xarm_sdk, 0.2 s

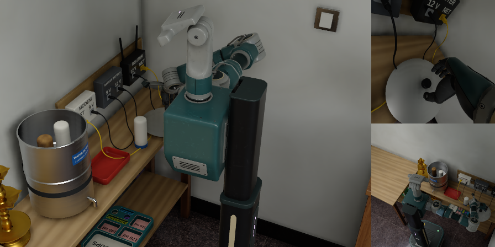R 375 -527 87, 0 0 -100, 48 -88 0, 62, tips 15 8 124, 21 85 125, 4 85 125, -12 82 122, -28 87 110. Base. Camera -392 1258 1331, 29 -77 -56, -93 -36 1
arm.set_servo_cartesian([374.8, -527.2, 87.0, 179.8, 0.2, 28.7])
arm.set_gripper_position(551)
arm.move_thumb(14.9, 7.8, 124.0)
arm.move_index(20.8, 84.6, 125.3)
arm.move_middle(3.9, 85.4, 124.6)
arm.move_ring(-12.5, 81.7, 122.1)
arm.move_little(-28.3, 87.0, 109.8)
base.move(0.0, 0.0, 0.0)

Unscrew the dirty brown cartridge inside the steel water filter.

arm.set_servo_cartesian([378.9, -514.6, 138.8, 179.7, 0.4, 27.7])
arm.set_gripper_position(572)
arm.move_thumb(14.9, 7.2, 124.0)
arm.move_index(20.8, 86.4, 125.2)
arm.move_middle(4.0, 88.0, 124.6)
arm.move_ring(-12.5, 86.4, 122.0)
arm.move_little(-27.5, 89.1, 109.6)
base.move(-0.1, 0.0, 0.0)
